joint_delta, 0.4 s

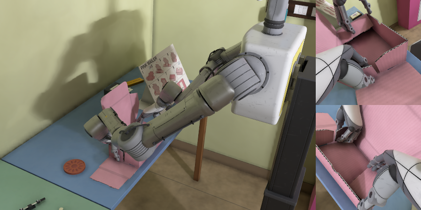R joints 42 37 -82 108 17 -65 73, 525 -57 81, -11 -4 -99, 93 34 -12, 93, tips 10 -3 133, 25 106 135, 7 106 136, -12 107 132. L joints 41 29 -54 69 85 -65 -58, 587 134 18, -16 6 -99, 1 100 6, 0, tips 17 -42 134, 26 -56 135, 7 -55 133, -12 -55 130. Torso joints 901. Base. Camera -143 1184 1051, 39 -77 -51, -88 -48 3

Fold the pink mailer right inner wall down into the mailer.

R576522462489651553357489t500510501i499494501m500498500r500497500 L508485497462511487486500t502479492i497510496m500503499r501500500 T498
